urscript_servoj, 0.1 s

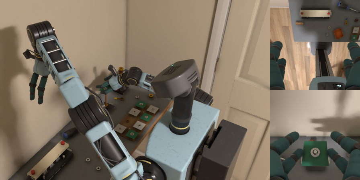R joints 15 45 -9 107 33 -61 111, 606 -348 161, 79 1 -62, 1 -100 0, 55, tips 19 -36 131, 19 35 131, -19 32 131, -19 -31 131. L joints 144 2 -138 39 -26 111 -65, 505 119 514, 0 0 -100, 0 -100 0, 112, tips 19 66 131, 19 -66 131, -19 -66 131, -19 66 131. Torso joints 705. Base. Camera -214 786 1302, 38 -67 -64, -86 -51 3
servoj([0.2643, 0.7935, -0.1641, 1.8751, 0.5679, -1.0590, 1.9366]) # right
rq_move(129) # right
set_thumb([0.019, -0.036, 0.131]) # right
set_index([0.019, 0.035, 0.131]) # right
set_middle([-0.019, 0.032, 0.131]) # right
set_ring([-0.019, -0.031, 0.131]) # right
servoj([2.5127, 0.0293, -2.4129, 0.6821, -0.4554, 1.9382, -1.1317]) # left
rq_move(0) # left
set_thumb([0.019, 0.066, 0.131]) # left
set_index([0.019, -0.066, 0.131]) # left
set_middle([-0.019, -0.066, 0.131]) # left
set_ring([-0.019, 0.066, 0.131]) # left
set_torso([0.705])
set_base([0.000, 0.000, 0.0000])

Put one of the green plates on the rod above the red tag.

servoj([0.2291, 0.7761, -0.1713, 1.8512, 0.5406, -1.0082, 1.9333]) # right
set_thumb([0.019, -0.035, 0.131]) # right
set_middle([-0.019, 0.027, 0.130]) # right
set_ring([-0.019, -0.026, 0.131]) # right
servoj([2.5120, 0.0287, -2.4130, 0.6807, -0.4555, 1.9386, -1.1320]) # left
set_base([0.000, 0.000, 0.0002])
